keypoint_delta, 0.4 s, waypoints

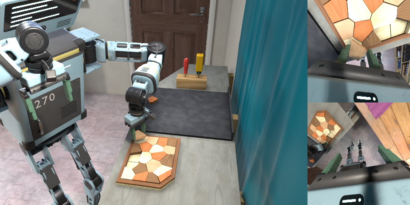R -312 431 645, 0 100 0, -64 0 -77, 110. L -92 798 943, -1 100 0, -71 0 -70, 50. Base. Camera 877, -1 55 83, 100 3 0

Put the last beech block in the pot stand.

R500499500 L495499431544501484457501515
